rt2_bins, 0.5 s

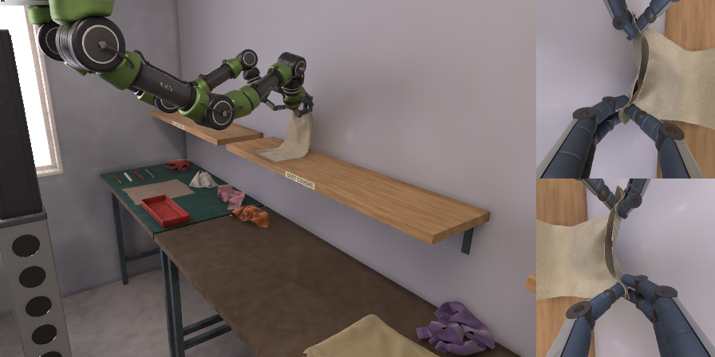R 867 -33 1334, 79 38 -49, 53 0 85, 0, tips 0 -7 146, 12 3 147, -12 3 148. L 867 91 1335, 79 -38 -49, -53 0 -85, 0, tips 0 7 146, 12 -4 148, -12 -5 147. Base. Camera -130 -1269 1607, 52 79 -33, 83 -55 0

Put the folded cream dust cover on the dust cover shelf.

0 113 127 102 128 140 128 255 128 128 128 128 128 128 128 128 128 112 128 101 129 140 128 254 128 128 128 128 128 128 128 128 128 128 128 128
